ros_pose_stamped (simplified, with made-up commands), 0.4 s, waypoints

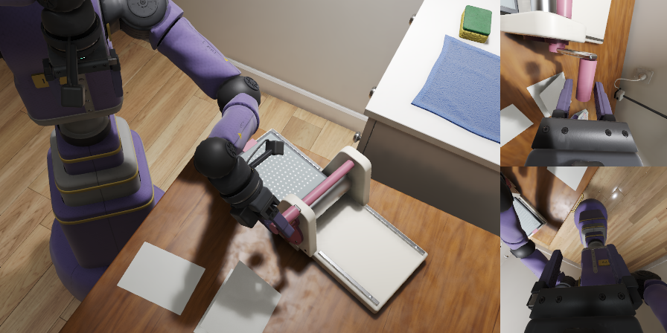R 324 51 384, 0 0 -100, 0 -100 0, 68. L 485 304 156, 42 52 -74, 68 36 64, 32. Camera 862 86 932, -54 22 -82, 29 95 6
right_pose: {position: {x: 0.3239, y: 0.0512, z: 0.3843}, orientation: {x: 1.000, y: 0.000, z: -0.001, w: 0.001}}
right_gripper: {position: 0.0680}
left_pose: {position: {x: 0.4850, y: 0.3041, z: 0.1564}, orientation: {x: 0.442, y: 0.821, z: 0.354, w: 0.067}}
left_gripper: {position: 0.0320}

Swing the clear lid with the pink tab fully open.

right_pose: {position: {x: 0.3240, y: 0.0506, z: 0.3844}, orientation: {x: 1.000, y: 0.000, z: -0.001, w: 0.001}}
left_pose: {position: {x: 0.4681, y: 0.2877, z: 0.1802}, orientation: {x: 0.443, y: 0.821, z: 0.352, w: 0.076}}
